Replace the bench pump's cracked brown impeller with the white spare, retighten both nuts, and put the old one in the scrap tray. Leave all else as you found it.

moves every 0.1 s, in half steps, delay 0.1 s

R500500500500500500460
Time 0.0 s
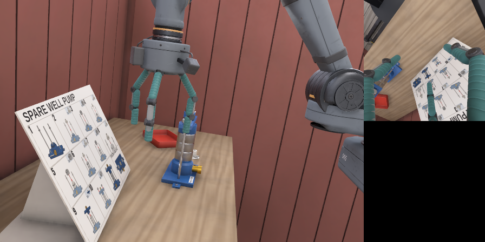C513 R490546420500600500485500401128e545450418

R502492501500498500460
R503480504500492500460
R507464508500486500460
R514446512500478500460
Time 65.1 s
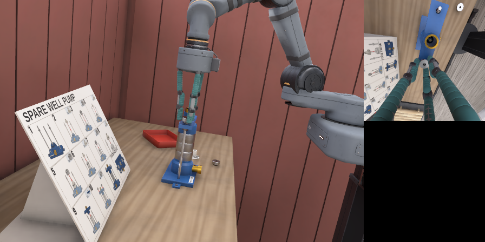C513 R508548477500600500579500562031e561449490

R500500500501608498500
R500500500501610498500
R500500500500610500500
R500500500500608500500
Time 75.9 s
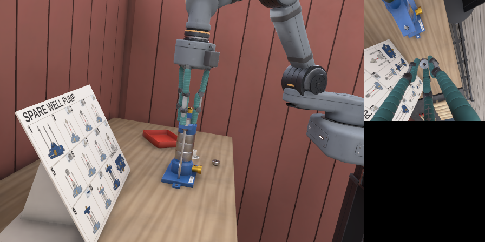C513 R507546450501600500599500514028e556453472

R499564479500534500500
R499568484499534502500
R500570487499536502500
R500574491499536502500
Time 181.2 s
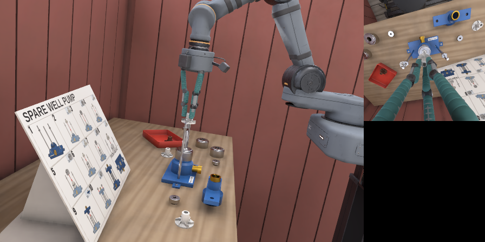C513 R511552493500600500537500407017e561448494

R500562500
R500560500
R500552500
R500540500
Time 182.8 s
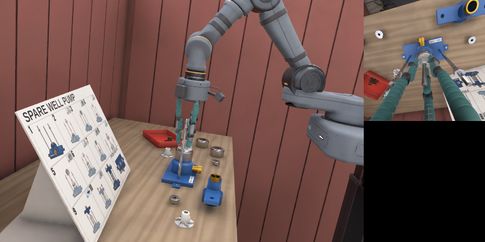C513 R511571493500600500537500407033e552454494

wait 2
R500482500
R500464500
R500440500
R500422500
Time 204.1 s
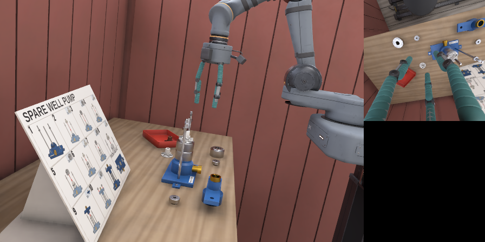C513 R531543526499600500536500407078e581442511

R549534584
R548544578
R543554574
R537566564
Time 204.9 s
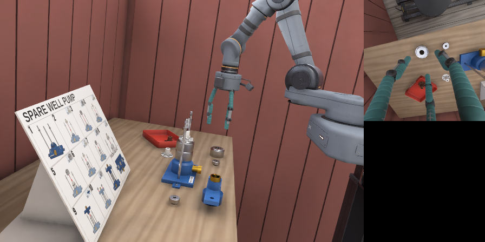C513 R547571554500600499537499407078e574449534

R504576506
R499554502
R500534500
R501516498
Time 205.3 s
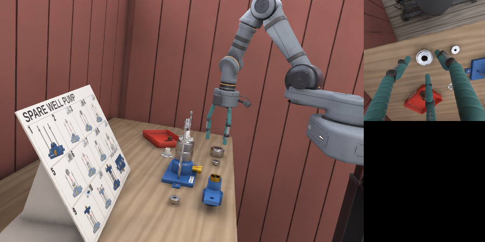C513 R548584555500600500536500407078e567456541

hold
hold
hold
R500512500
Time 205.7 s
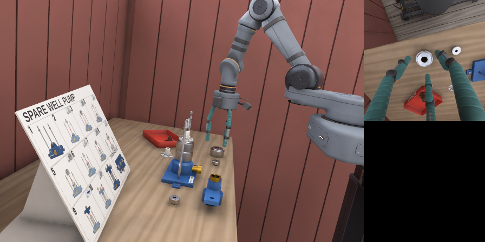C513 R548584554500600500536500407078e566456541

R500526500
R500536500
R498538499
R500532500
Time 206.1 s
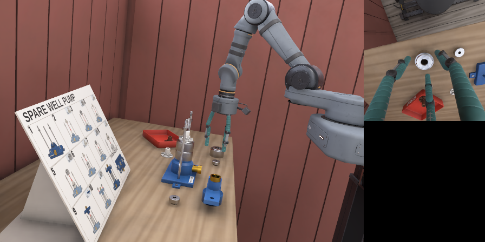C513 R548592554500600500536500407078e562461544

R500522500
R500510500
hold
R500500500
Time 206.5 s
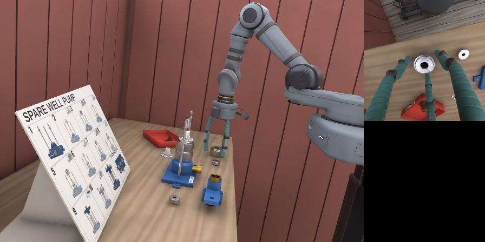C513 R548595554500600500536500407078e560464545

R500500500500500500474
hold
hold
hold
hold
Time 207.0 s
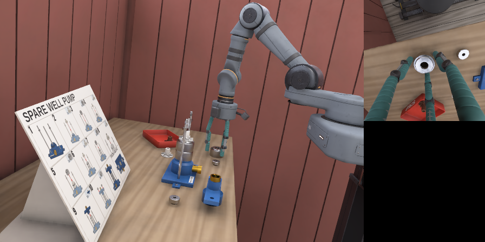C513 R548595554500600500536500407058e560464545

hold
hold
hold
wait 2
R500486500
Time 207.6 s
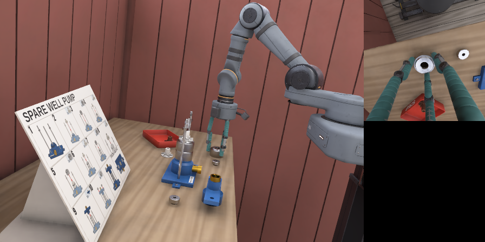C513 R548595554500600500536500407057e560464545

R500468500
R500444500
R500424500
R501408498
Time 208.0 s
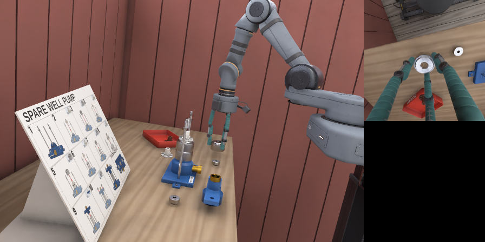C513 R547583554500600500536500407056e567455540

R498402495
R491400487
R485402477
R477410461
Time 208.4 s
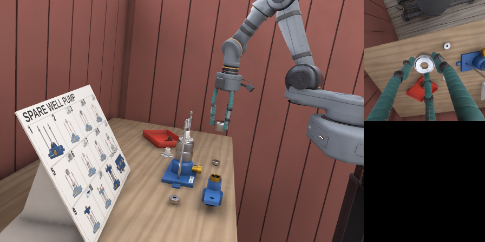C513 R546561552500600500536500407056e580445528

R468416448
R462430438
R456440428
R451452421
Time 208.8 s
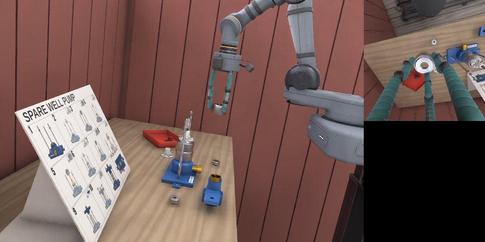C513 R538545538500600500536500407056e585441517

R449462416
R449472416
R448478413
R448486413
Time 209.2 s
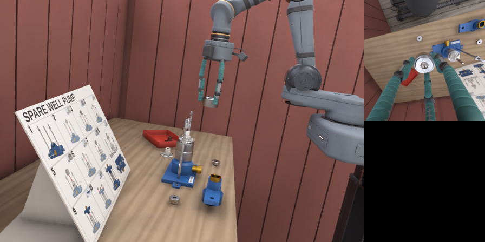C513 R525537517500600500536500407056e580442507

R448490413
R447494410
R448502413
R458528429
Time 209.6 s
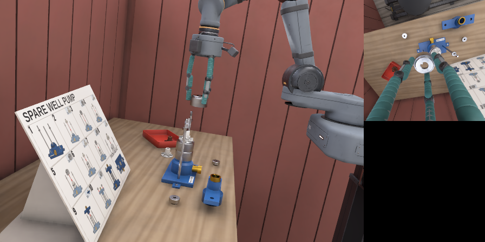C513 R515537500501600500536500407056e570444498

R469556451
R483574476
R496578495
R502570501
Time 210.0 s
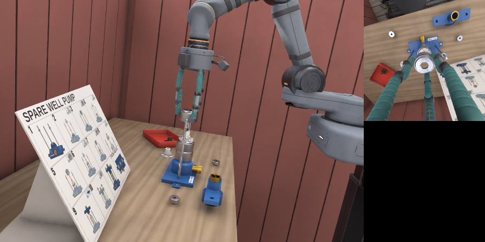C513 R510552493501600500536500407056e561448494

R503558504
R503542504
R502528501
R501514503
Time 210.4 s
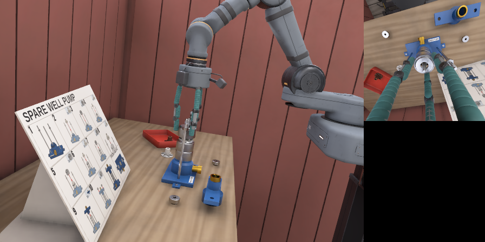C513 R510562493500600500536500407056e557451494

R502504501
hold
hold
R500508500
R500518500
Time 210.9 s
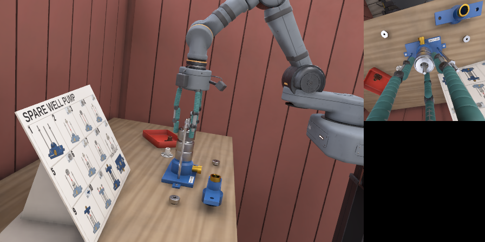C513 R511563493500600500536500407056e556451494

R500514500
hold
hold
R500502500500500500515
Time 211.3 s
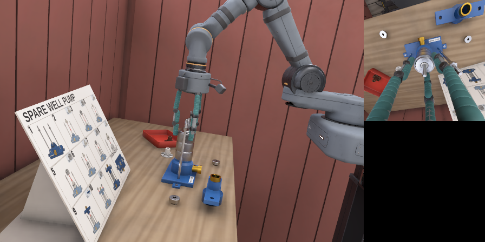C513 R511565493500600500536500407056e555452494

hold
hold
hold
hold
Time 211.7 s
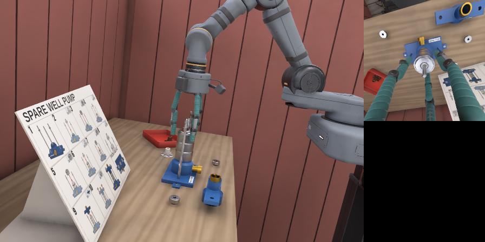C513 R511565493500600500536500407072e555452494

hold
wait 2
R500488500
R500474500
R500456500
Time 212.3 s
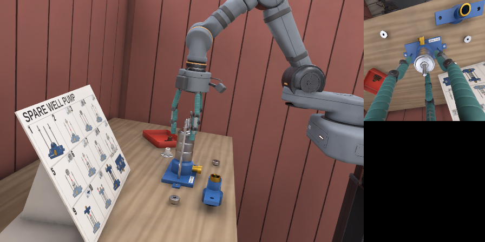C513 R511562493500600500536500407072e556451494

R500442500
R500432500
R498428504
R492430525
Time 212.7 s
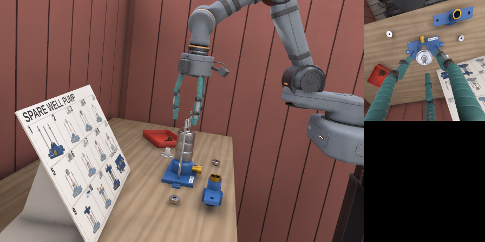C513 R511548494499600500536500407072e563447495

R484440550501500498468
R475466575
R472490591
R471502597
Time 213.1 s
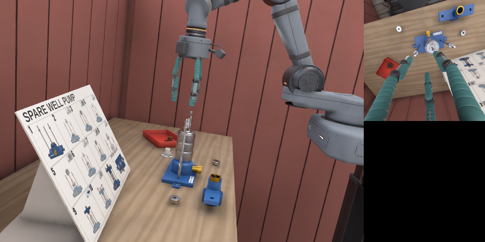C513 R506539508500600500537500407060e562448502

R469504596
R470512595
R471526588
R477552571
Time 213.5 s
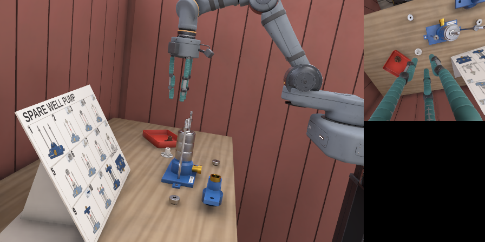C513 R500542529501600500536500407040e554455514

R484576550
R490590529501500503500
R495596511
R496598503
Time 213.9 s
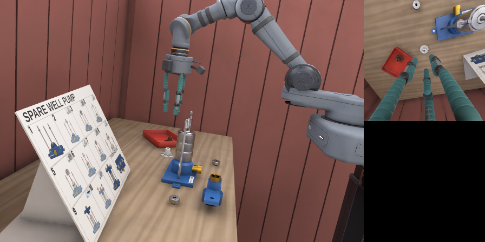C513 R497561537501600500537499407040e548462520

R498598499
R499590497
R502576496
R502554496
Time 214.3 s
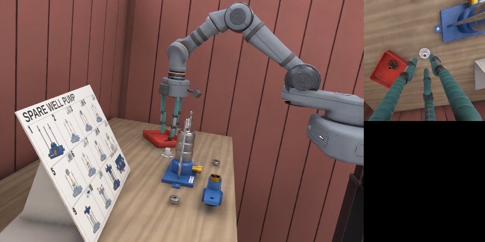C513 R497580537501600500537500407040e541471522

R501534498
R501516498
hold
hold
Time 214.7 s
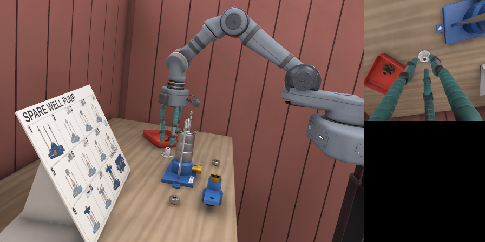C513 R497585537500600500537500407040e540473522

R500520500
R500538500
R500542500
R500534500
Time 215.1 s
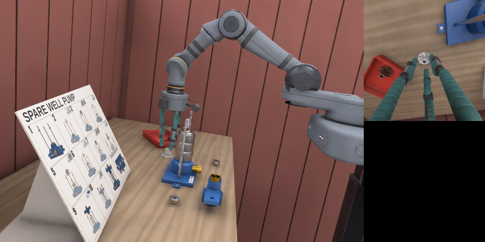C513 R497592536500600500537500407040e538477523

R500518500
hold
hold
R500500500500500500473
hold
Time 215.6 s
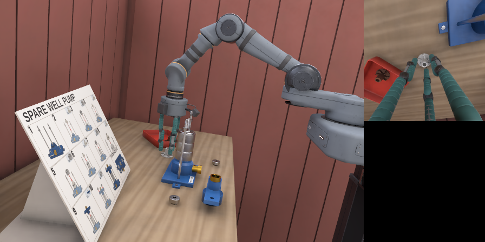C513 R497594536500600500537500407040e537478523

hold
hold
hold
hold
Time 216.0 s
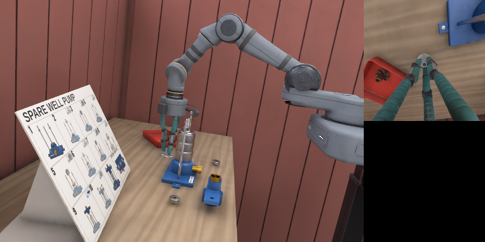C513 R497594536500600500537500407018e537478523

hold
hold
R500484500
R500466500
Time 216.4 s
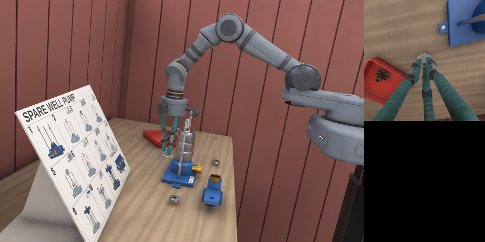C513 R497593537500600500537500407017e537477523

R500444500
R500424500
R501406498
R502398496
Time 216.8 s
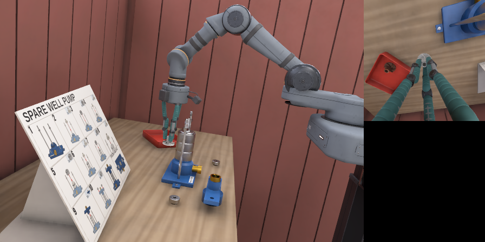C513 R497576536499600500537501407017e543468521

R505398491
R505398485
R507400472
R512404459
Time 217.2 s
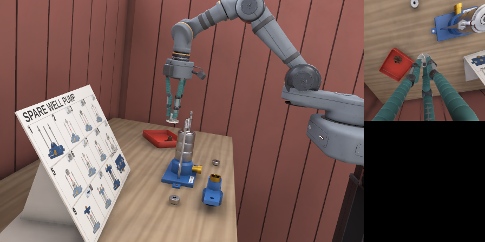C513 R499554533499600500536500407017e552458517

R517416444
R522430430
R525448416
R528468406
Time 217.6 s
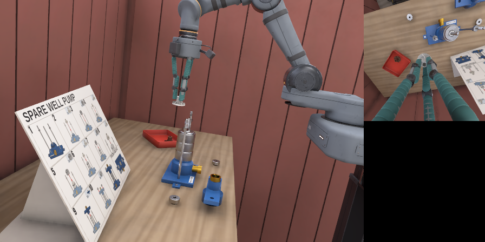C513 R503538518499600500537501407017e560450508

R529484403
R531496404
R527512421
R518524442
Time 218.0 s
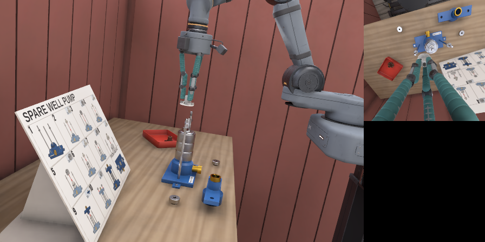C513 R509537498500600501537501407017e566446497

R509532464
R504534484
R502528496
R500518500
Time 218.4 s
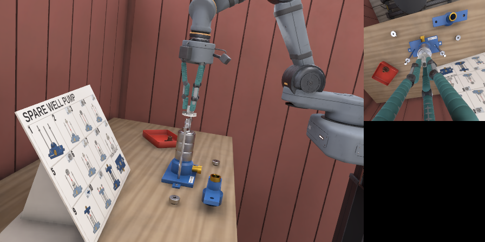C513 R511544493500600500537500407017e565446495

R500514500
R500514500
R500510500
hold
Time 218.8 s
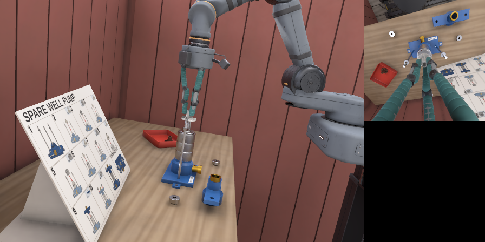C513 R511547493500600500537500407017e564447495

hold
R500510500
R500520500
R500528500
